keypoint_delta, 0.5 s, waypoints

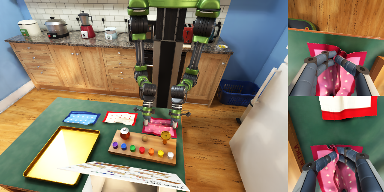R 17 717 598, 0 100 1, 16 -1 99, 0, tips 0 -6 142, 12 8 144, -12 9 145. L 187 719 579, 0 100 2, -14 2 -99, 0, tips 0 5 141, 12 -7 145, -12 -7 144. Base. Camera 1534, 0 63 78, 100 0 0

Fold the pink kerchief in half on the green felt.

R500476506t500518490i500485493m500483492 L501475506500500498500501498t500483491i500516493m500516492 B500500500
